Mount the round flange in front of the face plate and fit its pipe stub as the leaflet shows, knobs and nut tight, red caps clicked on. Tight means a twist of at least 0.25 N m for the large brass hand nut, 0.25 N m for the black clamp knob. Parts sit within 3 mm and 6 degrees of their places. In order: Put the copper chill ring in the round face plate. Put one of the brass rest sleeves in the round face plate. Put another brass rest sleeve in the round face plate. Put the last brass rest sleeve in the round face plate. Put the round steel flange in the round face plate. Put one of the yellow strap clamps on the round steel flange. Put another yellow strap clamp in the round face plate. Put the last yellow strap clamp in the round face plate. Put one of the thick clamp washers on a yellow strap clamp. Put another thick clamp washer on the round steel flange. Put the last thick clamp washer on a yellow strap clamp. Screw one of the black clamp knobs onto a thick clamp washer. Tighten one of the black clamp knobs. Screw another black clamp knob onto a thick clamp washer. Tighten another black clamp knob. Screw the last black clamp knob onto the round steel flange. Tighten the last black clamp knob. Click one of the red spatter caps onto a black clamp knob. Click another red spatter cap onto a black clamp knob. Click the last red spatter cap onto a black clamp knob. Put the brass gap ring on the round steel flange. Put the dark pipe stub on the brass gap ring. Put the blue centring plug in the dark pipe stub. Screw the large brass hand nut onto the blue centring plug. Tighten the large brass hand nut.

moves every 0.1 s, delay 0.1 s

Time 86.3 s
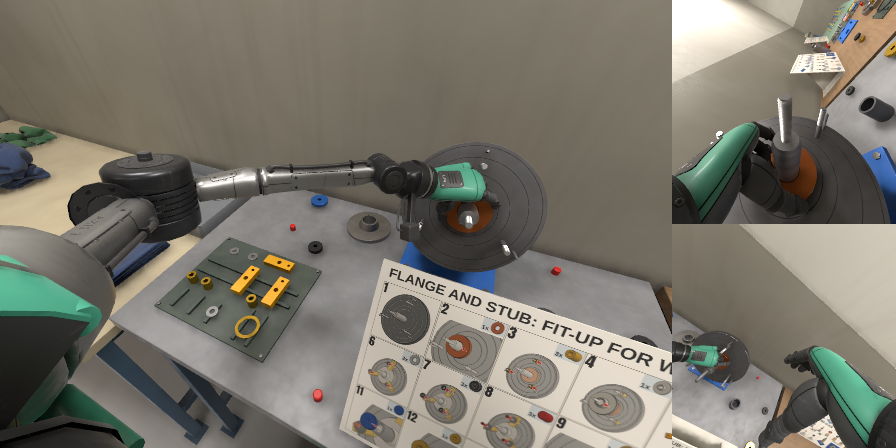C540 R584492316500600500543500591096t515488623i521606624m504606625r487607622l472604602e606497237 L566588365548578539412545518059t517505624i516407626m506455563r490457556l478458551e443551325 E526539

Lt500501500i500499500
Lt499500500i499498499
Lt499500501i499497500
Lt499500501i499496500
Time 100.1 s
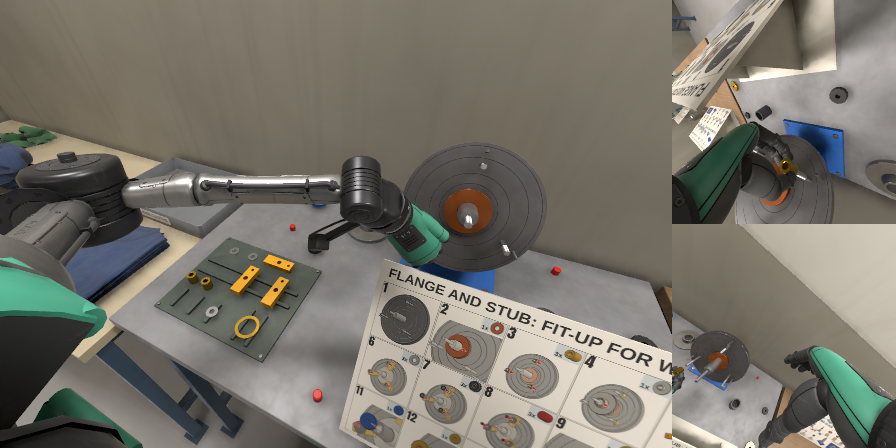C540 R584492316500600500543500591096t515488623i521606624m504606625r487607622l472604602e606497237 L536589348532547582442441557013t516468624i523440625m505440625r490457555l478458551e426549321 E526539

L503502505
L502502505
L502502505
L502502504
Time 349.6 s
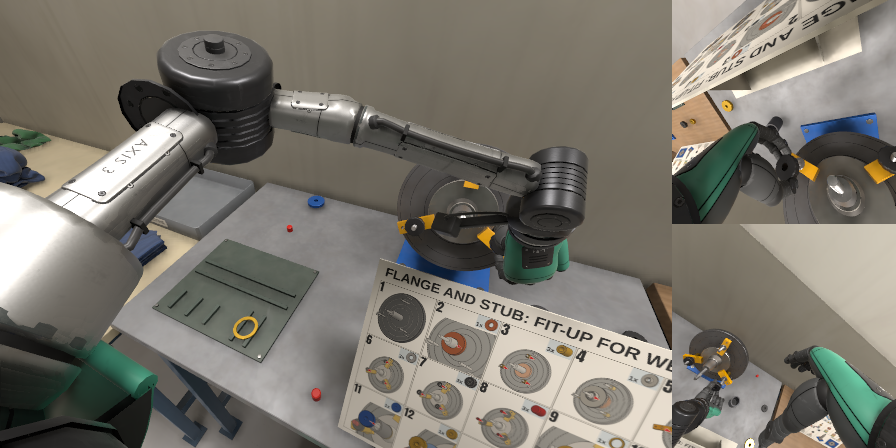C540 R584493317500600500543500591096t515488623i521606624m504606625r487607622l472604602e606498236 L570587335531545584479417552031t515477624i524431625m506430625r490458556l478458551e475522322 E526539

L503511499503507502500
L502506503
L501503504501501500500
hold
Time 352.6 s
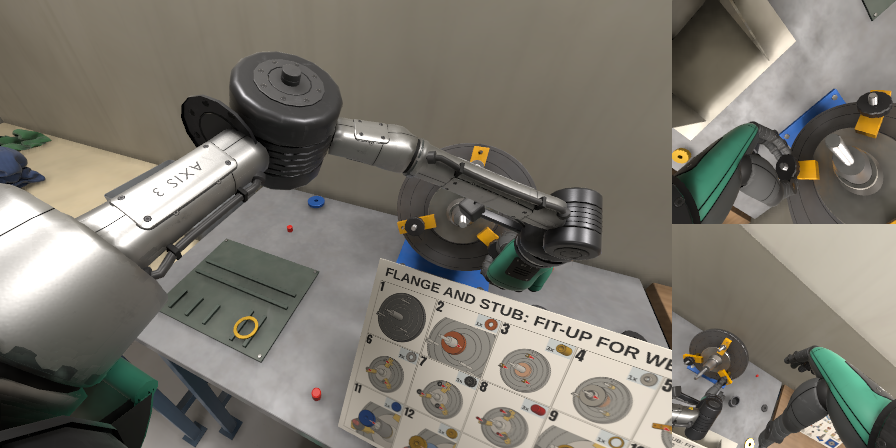C540 R584493317500600500543500590096t515488623i521606624m504606625r487607622l472604602e606498237 L575595344539542582538411527032t517477624i523431625m506430625r490457556l478458551e491527315 E526539

L501499501517519537500t500474492m500512495e526529483
L501500501518519537500e524530482
L501499500517517535500e520527482
L501500500511511523500
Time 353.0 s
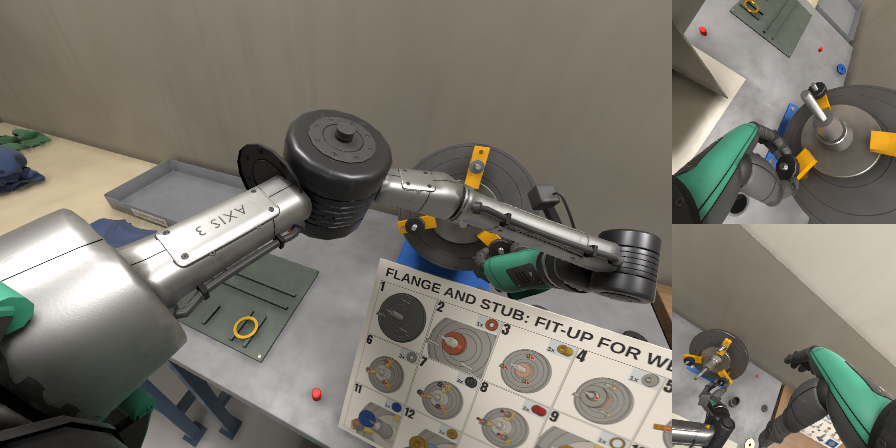C540 R584493317500600500542500591096t515488623i521606624m504606625r487607622l472604602e606497236 L575595343538542582580441493032t516477624i523431625m506430625r490457556l478458551e501538308 E526539

hold
hold
L500500500501500500500
Lt500481495i499510497m500510497
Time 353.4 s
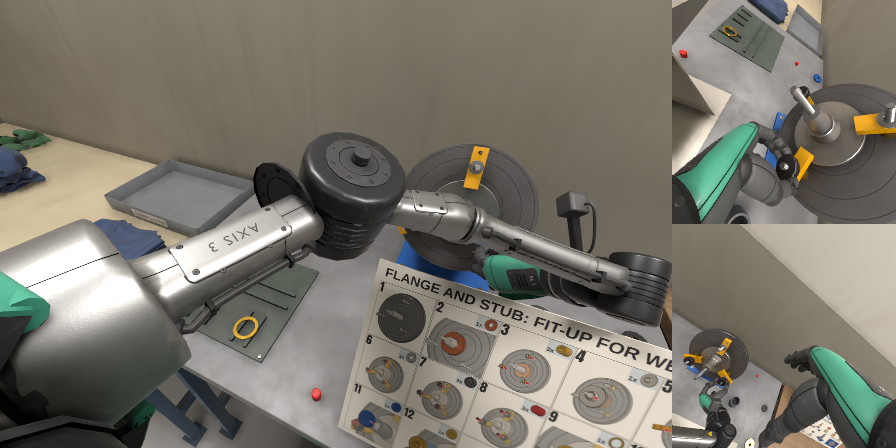C540 R584493317500600500543500590096t515488623i521606624m504606625r487607622l472604602e606498236 L575595343538542582584448488032t516477624i523431625m506430625r490457556l478458551e502539306 E526539

L500500500500500500500t500493499i500503499m500503499e499505501
L500500500499499498500t500501500i500499500m500499500e496508503
L500500500496496493500t500501500i500499500m500499500e494510505
L500500500493493486500t500502500i500498500m500499500e490514508
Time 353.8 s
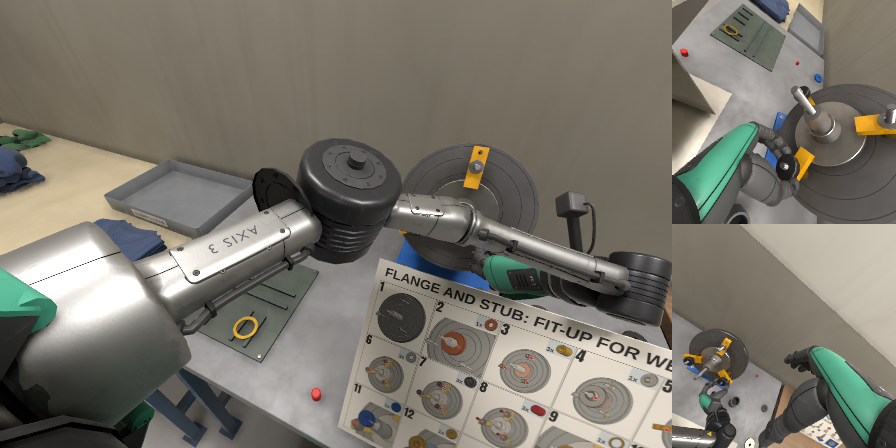C540 R584493317500600500543500591096t515488623i521606624m504606625r487607622l472604602e606497236 L575595343538542582583444491036t516479625i524429625m506428625r490457556l478458551e501542308 E526539

L500500501488488476500t500502500i500498500m500498500
L499500501484483467500t500505500i499495500m500495500r500501501l500501501
L499500500482480463500t500506500i500494500m500492500r500501502
L499500500481479462500i500495500m500495500r500502506l501502505
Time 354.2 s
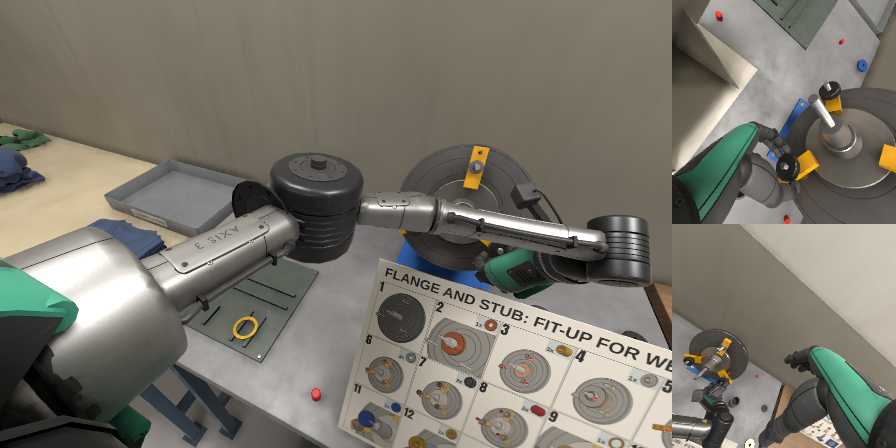C540 R584493317500600500543500590096t515488623i521606624m504606625r487607622l472604602e606498236 L575595343537544582551416521046t516483625i523424625m506422625r490458557l478459552e491548314 E526539

L499500500481479462500m500499500r500501504l501501504
L499500500482479462500l501502504
L500500500482479462500t499500500r500502503l500501504
L500500500483481465500
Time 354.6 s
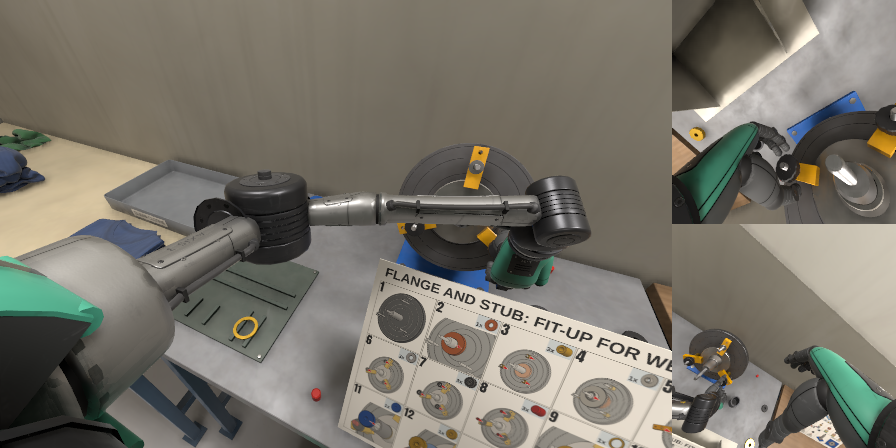C540 R584493317500600500543500591096t515488623i521606624m504606625r487607622l472604602e606498236 L575595343536545581490415552050t515486625i524422625m506421625r490460562l478461557e476557319 E526539

L500500500489488477500r500501503l501500502
hold
Lr500499501
Lr500499501
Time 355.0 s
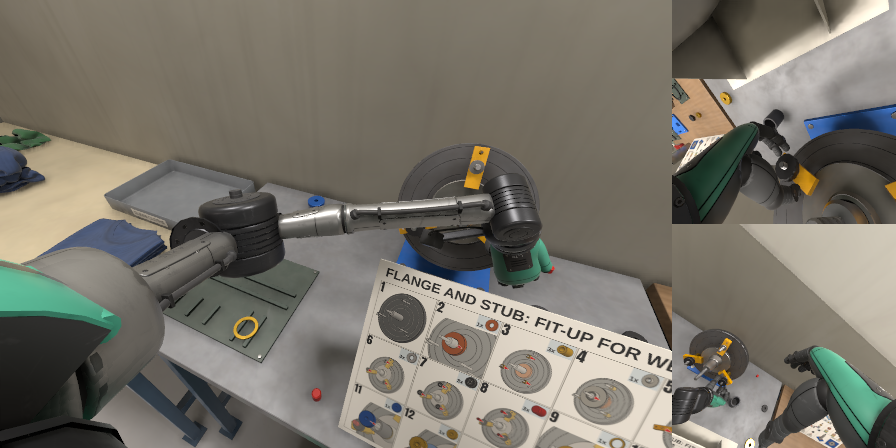C540 R584493317500600500543500591096t515488623i521606624m504606625r487607622l472604602e606498236 L575595344537546581468425557049t515486625i524422625m506421625r490461565l479461559e470562319 E526539

Lr500499501
Ll500500501
L499500500
hold
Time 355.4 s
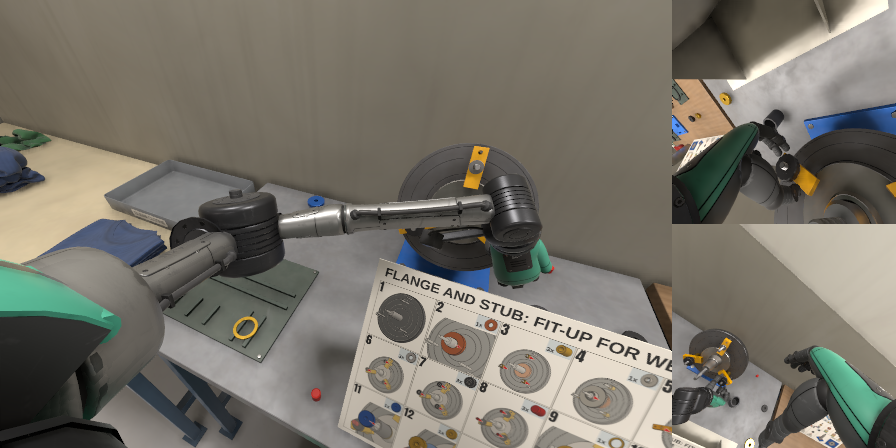C540 R584493317500600500543500591096t515488623i521606624m504606625r487607622l472604602e606498236 L575595344537546581468424557049t515486625i524422625m506421625r490460566l479461560e470562319 E526539

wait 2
Lt500494500i500506500m500506500
L500500500501501502500t500489500i500511500m500511500
L499500500503504507500t500495500i500505500m500505500
L500500500506508514500t501493498i500503499m500503499l500499499
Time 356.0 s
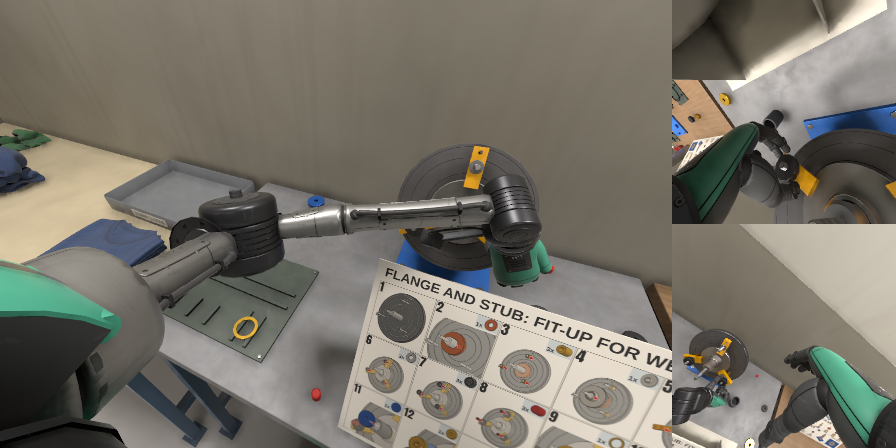C540 R584493317500600500543500591096t515488623i521606624m504606625r487607622l472604602e606498236 L575596344537546581471423557036t515479625i524429626m506428626r490460566l479461560e471561319 E526539

L500500500511514525500t501484496i499505498m500506497r500500497l501500498
L501499500516520535500t501475493i499510497m500511496l501500497
L501499499518523540500t500478494i499508498m500509497r500500497l501500497
L501499499519523542500t500477494i499508499m500511497r500500497
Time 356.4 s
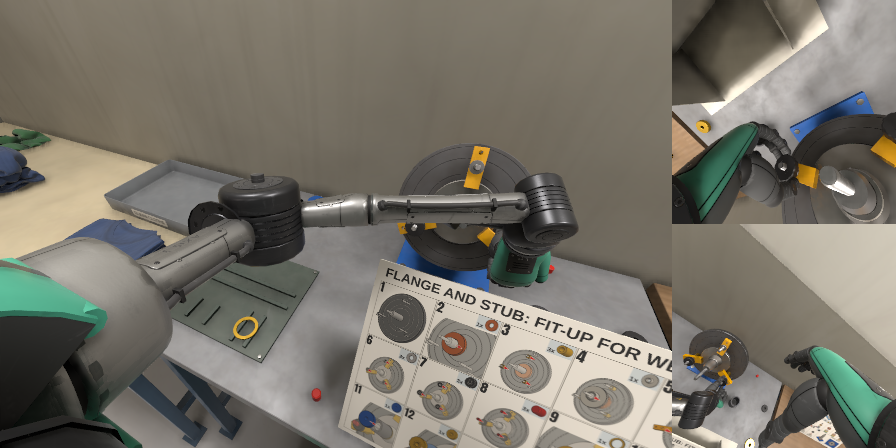C540 R584493317500600500543500591096t515488623i521606624m504606625r487607622l472604602e606498236 L575596344537545581507412546033t516477624i523431624m506429625r490460563l479461558e480554318 E526539

L500500498519523542500r500500497l501500497
L500500499519523542500i499508498r500500497
L501500499518523542500t499477493r500499497l500500498e529500477
L501500499517522539500e520512480
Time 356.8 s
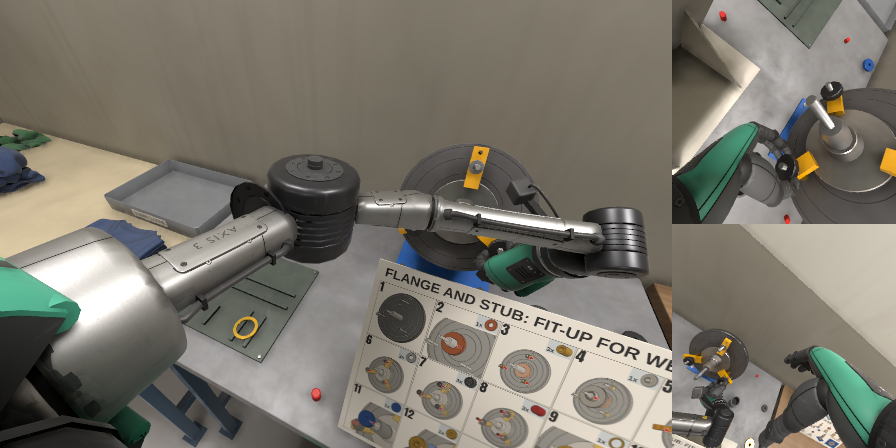C540 R584493317500600500543500591096t515488623i521606624m504606625r487607622l472604602e606498236 L575595344537546581573432504032t517477624i524431625m506429625r490460560l479461554e498546309 E526539

L500500498511514525500t498477493r500499498l500499498
hold
Le501504498
Lr499499499l500499499
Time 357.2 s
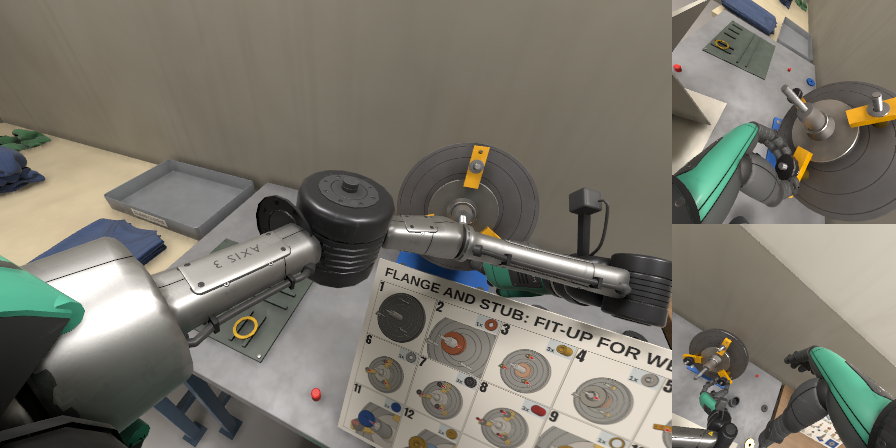C540 R584493317500600500543500591096t515488623i521606624m504606625r487607622l472604602e606497236 L575595344537546581589457484032t517477624i524431624m506429625r490459557l479460552e501549306 E526539

hold
Lt498483496i499506499m500508497r500499499
Lt499494499i500502500m500503499r501500500
L500501499499499498500t500501500i500499500m500499500l500501501
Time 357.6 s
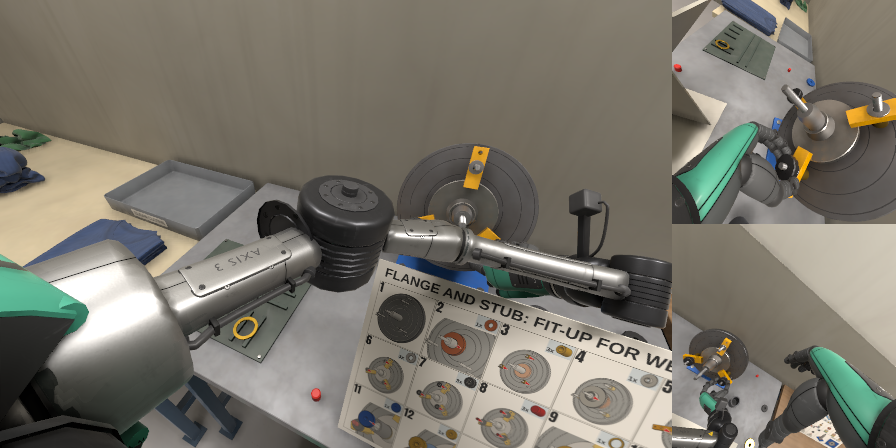C540 R584493317500600500543500590096t515488623i521606624m504606625r487607622l472604602e606498236 L575595344536546581589457484033t517477624i524431625m507429625r490458556l478459551e501550306 E526539

L500501499496496493500t500501500i500499500m500499500r500501501
L499501499493492486500t500501500i500498500m500498500
L499500500488486475500t500501500i500498500m500498500
L499500501483480464500t499505500i500494500m500495500r500500501l501500501e479503518
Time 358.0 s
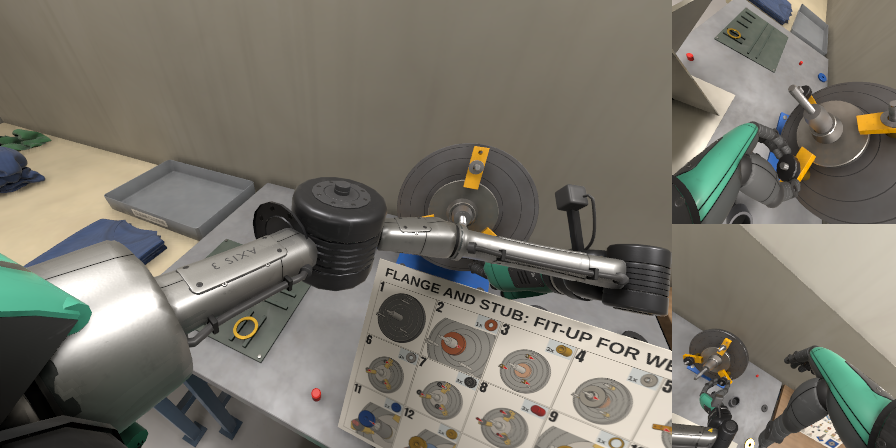C540 R584493317499600500543500591096t515488623i521606624m504606625r487607622l472604602e606498236 L575596343537547580579439499039t517481624i524428625m507426625r490459557l478460552e498551308 E526539

L499500502480476459500t499506500m500495500r500500503l500500503e472497523
L499500501479475458500t499504500i500495500l500501503
L499499500479475458500r499499505
L499499500479474458500t499500500l500500502
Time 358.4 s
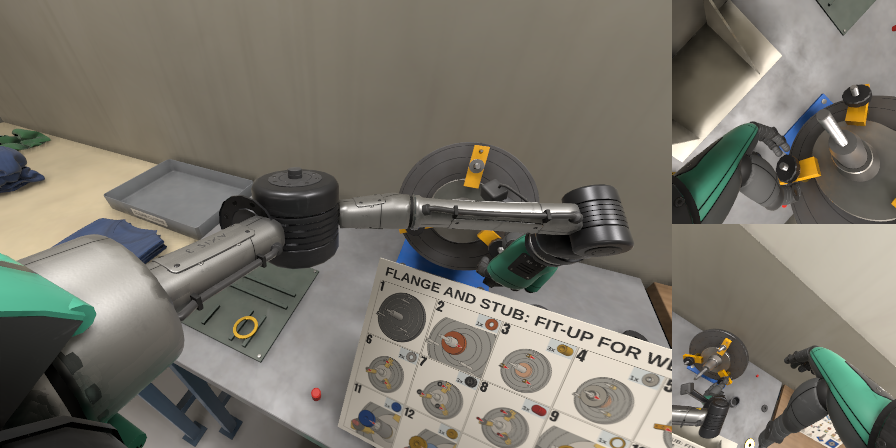C540 R584493317500600500542500591096t515488623i521606624m504606625r487607622l472604602e606497236 L575595343536548580525413541049t516485624i524422625m507421625r490459561l478461555e485554316 E526539

L500500500480474459500r500499503l501500502
L500500500481476461500r500500502
L499500501488485475500l501500502
L499499501496494490500r500501501
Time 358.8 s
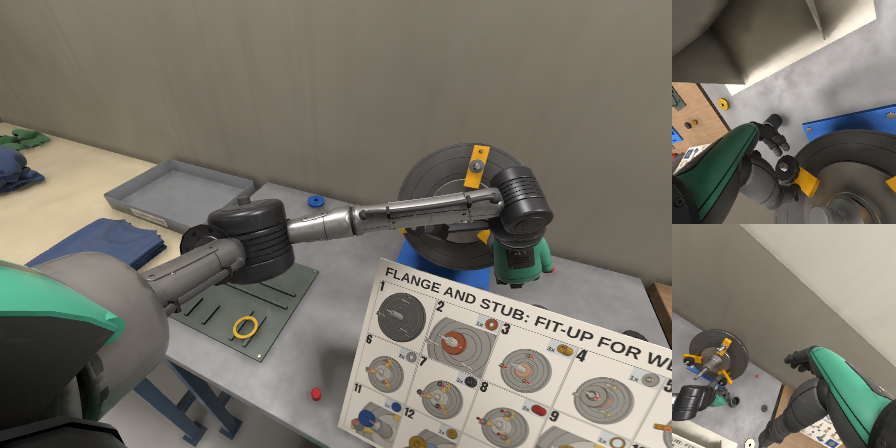C540 R584493317500600500543500591096t515488623i521606624m504606625r487607622l472604602e606497236 L575596344536550579467428561049t515486624i524422625m507421625r490459565l479461558e471565317 E526539

Lr500501501l500500502
hold
hold
hold
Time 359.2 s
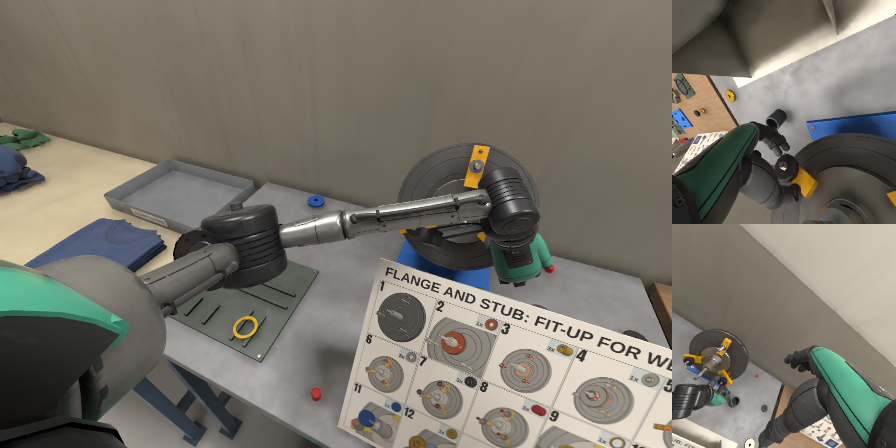C540 R584493317500600500543500591096t515488623i521606624m504606625r487607622l472604602e606497236 L575595344536549579465428560049t515486624i524422625m507421625r490460566l479461559e470566318 E526539

L500500500500501500500t500494500i500505501m500506500
L500500500501502502500t500489500i500511501m500511500
L500500500503504507500t500495500i500505500m500505500
L500499499506508514500t500492499i499503499m500503499l500500499
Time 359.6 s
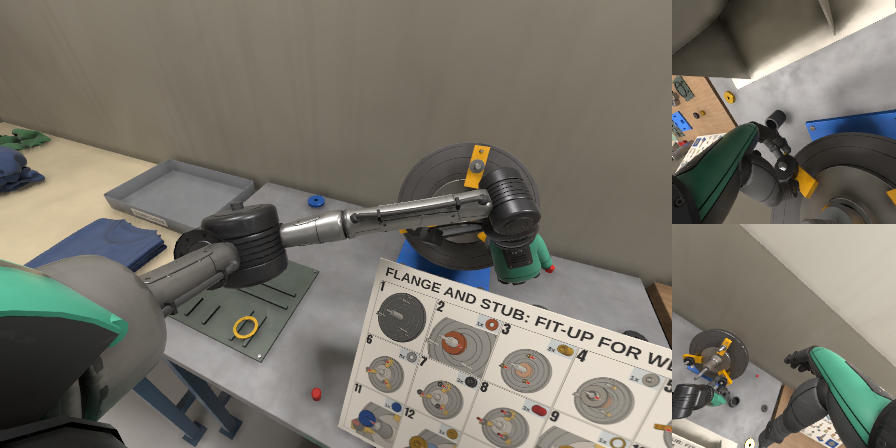C540 R584493317500600500543500591096t515488623i521606624m504606625r487607622l472604602e606497236 L575595344536549579470426560036t515479625i524430626m507428626r490460566l479461560e472564318 E526539

L501499500512516526500t501484496i499505498m499507497r500500497l500500498
L501499500517524536500t501475493i499510498m499511496l501500497
L501499499519527542500i499509498m500511496r500500497
L501500498519527544500t499476493i499511498m500513496r500500497l501499497
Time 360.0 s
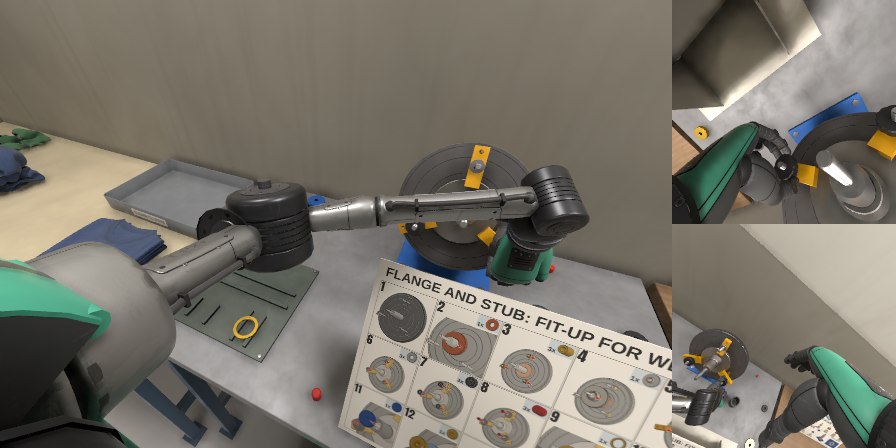C540 R584493317500600500543500591096t515488623i521606624m504606625r487607622l472604602e606497236 L575595344537549579524413543031t517476624i524431625m506429625r490460563l479461557e484554316 E526539

L501500498519527544500
L501500498519527543500i499509498r500500497l500500498
L501500499519527543500t498475492m500511496r500499497l500500498
L501500499518525541500e522500480
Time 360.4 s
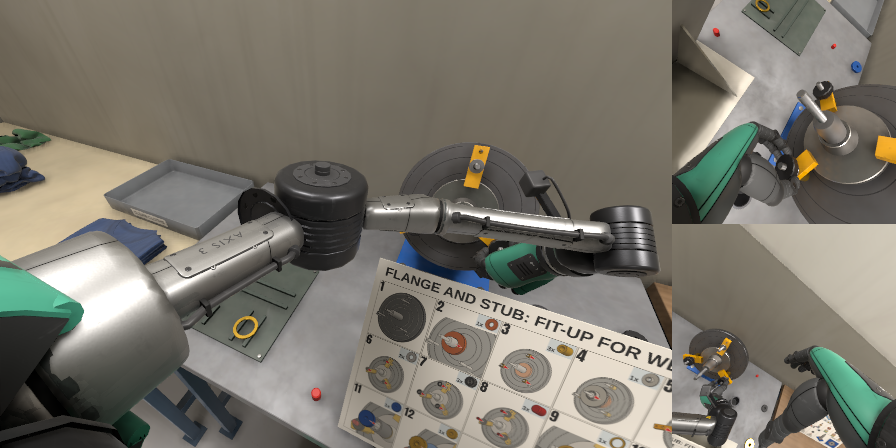C540 R584493317500600500543500591096t515488623i521606624m504606625r487607622l472604602e606497236 L575595344537550579581441500031t518477624i524432625m506430625r490459559l479460554e498546309 E526539

L501500498512516527500t497475492r500499498l500499498
L501501498
hold
Lm500512496r500499499l500499499
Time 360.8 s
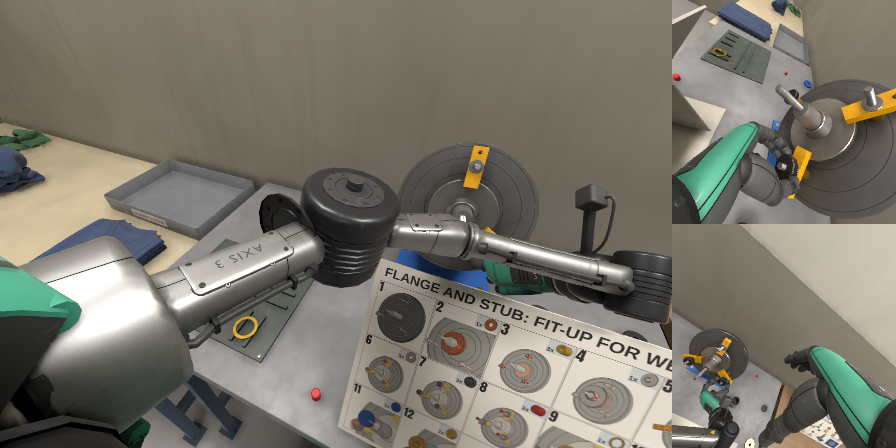C540 R584493317500600500543500590096t515488623i521606624m504606625r487607622l472604602e606497236 L575595344536550579591462483031t517476624i524432625m506429625r490459557l478459552e502547305 E526539

Lt497481495i499507498m500509497
Lt499494499i500502500m500503500
L500501498499499498500t500501500i500499500m500499500r500501501l500501501
L500501499496496493500t500501500i500499500m500499500
L500501499493492486500t500501500i500498500m500498500
